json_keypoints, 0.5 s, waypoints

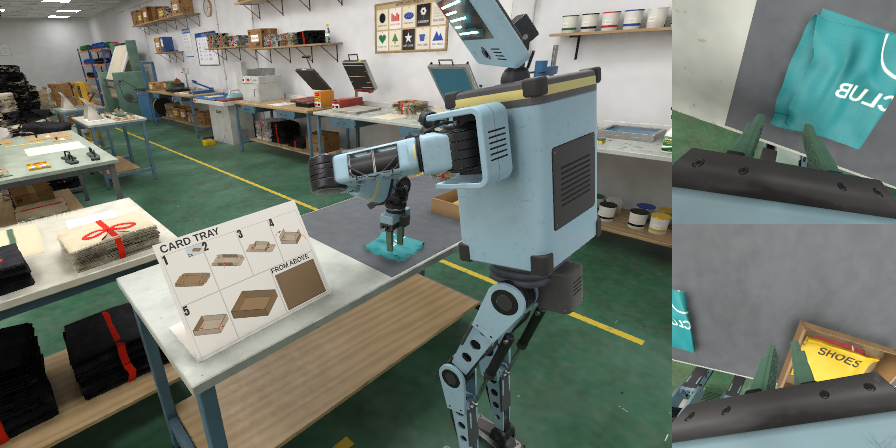R 478 -232 998, 0 0 -100, 50 -87 0, 20. L 304 151 861, -1 2 -100, 18 -98 -2, 53. Base. Camera -525 1073 1474, 71 -58 -40, -64 -76 -5
{"right": {"points": [478.2, -232.3, 1117.8, 468.1, -215.1, 997.9, 488.1, -249.6, 997.8]}, "left": {"points": [305.6, 148.8, 980.8, 310.7, 114.9, 860.2, 297.9, 186.4, 861.5]}, "base": [0.0, 0.0, 0.000]}

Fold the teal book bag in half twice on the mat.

{"right": {"points": [477.6, -232.4, 1117.8, 468.1, -215.5, 997.7, 488.1, -250.0, 997.9]}, "left": {"points": [303.2, 155.1, 938.1, 309.5, 118.0, 818.5, 296.8, 189.6, 817.8]}}
